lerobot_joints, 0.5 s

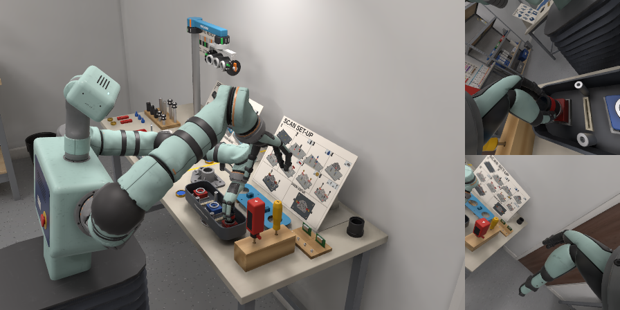R joints 46 132 -8 100 153 -90 42, 390 -404 1263, 0 1 -100, 100 0 0, 81, tips 13 -10 103, 18 89 104, 3 90 105. L joints 87 16 -62 52 145 -109 -54, 499 -53 892, 0 -1 -100, 76 64 0, 26, tips 13 -19 104, 17 -58 105, 3 -57 105. Torso joints 210. Base. Camera -110 -1119 1746, 45 77 -46, 87 -50 1
{"right_j1.pos": 46.1, "right_j2.pos": 132.2, "right_j3.pos": -8.1, "right_j4.pos": 99.9, "right_j5.pos": 152.6, "right_j6.pos": -90.2, "right_j7.pos": 42.4, "right_grip.pos": 100, "right_thumb_x.pos": 12.7, "right_thumb_y.pos": -10.4, "right_thumb_z.pos": 103.3, "right_index_x.pos": 17.8, "right_index_y.pos": 89.0, "right_index_z.pos": 104.3, "right_middle_x.pos": 3.4, "right_middle_y.pos": 89.6, "right_middle_z.pos": 105.3, "left_j1.pos": 86.8, "left_j2.pos": 16.3, "left_j3.pos": -61.7, "left_j4.pos": 52.4, "left_j5.pos": 145.2, "left_j6.pos": -108.9, "left_j7.pos": -54.0, "left_grip.pos": 33, "left_thumb_x.pos": 13.5, "left_thumb_y.pos": -19.0, "left_thumb_z.pos": 104.3, "left_index_x.pos": 17.1, "left_index_y.pos": -58.4, "left_index_z.pos": 105.0, "left_middle_x.pos": 3.5, "left_middle_y.pos": -57.2, "left_middle_z.pos": 104.9, "t1.pos": 209.5, "forward.pos": 0.0, "left.pos": 0.0, "turn_left.pos": 0.0}

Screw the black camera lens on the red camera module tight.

{"right_j1.pos": 45.6, "right_j2.pos": 132.3, "right_j3.pos": -7.6, "right_j4.pos": 99.7, "right_j5.pos": 152.6, "right_j6.pos": -90.2, "right_j7.pos": 42.4, "right_grip.pos": 100, "right_thumb_x.pos": 12.6, "right_thumb_y.pos": -10.3, "right_thumb_z.pos": 103.3, "right_index_x.pos": 17.8, "right_index_y.pos": 89.0, "right_index_z.pos": 104.3, "right_middle_x.pos": 3.4, "right_middle_y.pos": 89.6, "right_middle_z.pos": 105.3, "left_j1.pos": 92.5, "left_j2.pos": 4.0, "left_j3.pos": -62.0, "left_j4.pos": 30.1, "left_j5.pos": 154.8, "left_j6.pos": -132.9, "left_j7.pos": -68.3, "left_grip.pos": 14, "left_thumb_x.pos": 11.9, "left_thumb_y.pos": -39.3, "left_thumb_z.pos": 99.2, "left_index_x.pos": 17.7, "left_index_y.pos": -45.2, "left_index_z.pos": 102.1, "left_middle_x.pos": 3.9, "left_middle_y.pos": -52.5, "left_middle_z.pos": 103.6, "t1.pos": 209.2, "forward.pos": 0.1, "left.pos": 0.0, "turn_left.pos": 0.0}
